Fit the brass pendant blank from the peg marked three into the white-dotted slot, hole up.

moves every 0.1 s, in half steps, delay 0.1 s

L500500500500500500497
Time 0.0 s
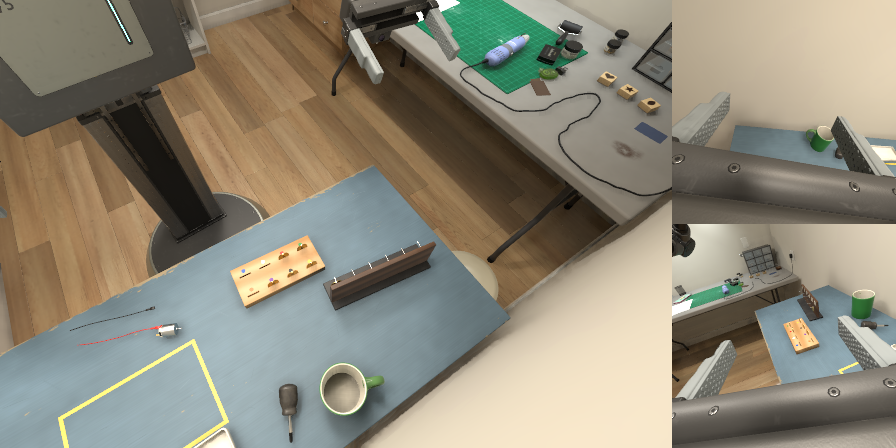C560 R380604305594518528528499404110e259612312 L524570356541526413410500457110e522577466

L499506497502500501500
L493516495504500501489
L485534488509500504500
L478554479514500508489
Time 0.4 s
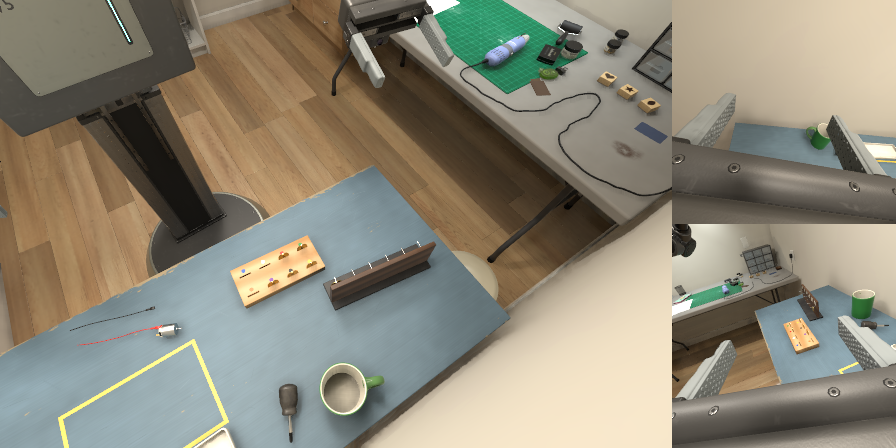C560 R380604305594518528528499404110e259612311 L523573355541528413410500457099e522577465

L473574470518500509500e509500450
L468588466522500511489e509488448
L464594467524502511500e504478446
L464594467524502509488e507474443
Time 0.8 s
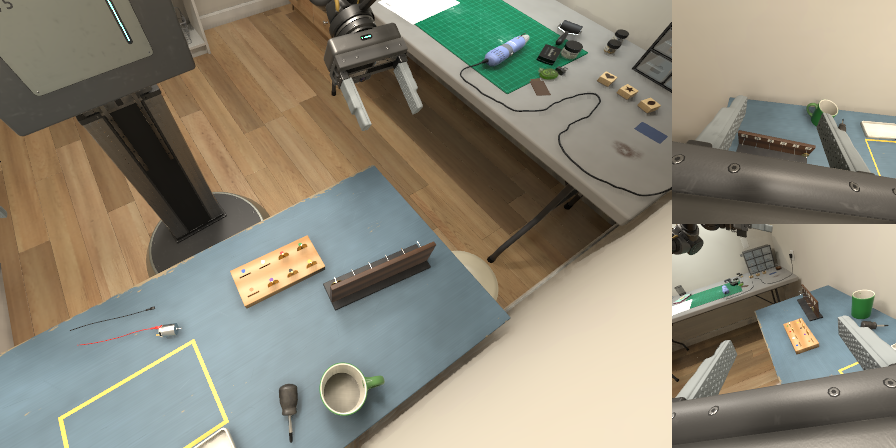C560 R380604305594518528528499404110e259612312 L517590348538543418410500457077e523577455

L464594467526500510500e502474434
Re500498500 L464594467525500512489e500482429
L464598467525500512500e495492423
Re500506496 L466596465525500512491e493496424
